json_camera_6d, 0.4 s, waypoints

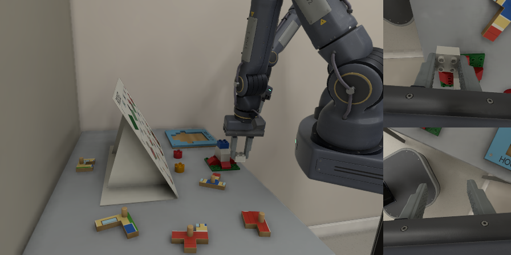R 215 -48 998, -29 96 3, -67 -23 70, 56. L 147 81 806, -6 90 44, -100 -1 -10, 31. Base. Camera 367, 4 -96 -28
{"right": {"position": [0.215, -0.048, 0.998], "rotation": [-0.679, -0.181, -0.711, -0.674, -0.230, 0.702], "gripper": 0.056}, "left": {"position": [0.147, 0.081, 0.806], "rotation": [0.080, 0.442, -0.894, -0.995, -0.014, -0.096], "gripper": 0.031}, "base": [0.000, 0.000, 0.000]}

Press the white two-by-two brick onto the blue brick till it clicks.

{"right": {"position": [0.215, -0.048, 0.998], "rotation": [-0.680, -0.180, -0.711, -0.674, -0.230, 0.702], "gripper": 0.056}, "left": {"position": [0.125, 0.004, 0.830], "rotation": [0.162, 0.441, -0.883, -0.984, 0.008, -0.177], "gripper": 0.000}, "base": [0.000, 0.000, 0.000]}
